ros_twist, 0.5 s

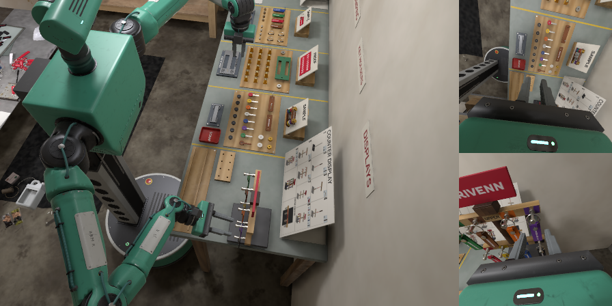R 527 -258 254, 92 1 -38, 1 -100 -1, 40. L 455 376 461, -1 0 -100, 100 0 -1, 21. Base. Camera 578 -593 1299, -8 51 -85, 99 17 1

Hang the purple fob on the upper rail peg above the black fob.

right_twist: {linear: {x: -0.005, y: 0.000, z: 0.067}, angular: {x: 0.00, y: 0.00, z: 0.00}}
right_gripper: {position: 0.040}
left_twist: {linear: {x: 0.001, y: 0.000, z: 0.000}, angular: {x: 0.00, y: 0.00, z: 0.00}}
left_gripper: {position: 0.021}
cmd_vel: {linear: {x: 0.000, y: 0.000}, angular: {z: 0.000}}
